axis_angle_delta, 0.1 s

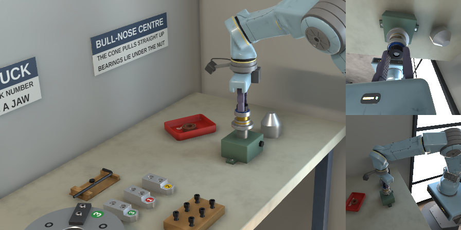R 565 -35 146, 0 0 -100, 34 -94 0, 28. Camera -92 1119 680, 56 -73 -39, -80 -59 -5

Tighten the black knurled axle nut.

position: -0.7 -0.1 -0.1; rotation: 0.00 0.00 -1.00 29.5; gripper: 0.0
